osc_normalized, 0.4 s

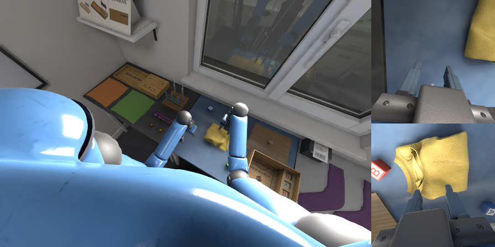R 498 -101 92, 1 4 -100, 26 97 4, 48. L 421 102 72, 17 -13 -98, -26 -96 8, 48. Base. Camera 92 21 805, 45 16 -88, 33 -94 0

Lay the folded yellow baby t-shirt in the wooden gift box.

[0.143, 0.228, -0.068, -0.137, 0.112, 0.002, -0.02, 0.080, -0.317, 0.000, -0.048, 0.078, -0.010, -0.01, 0.000, 0.000, 0.000]
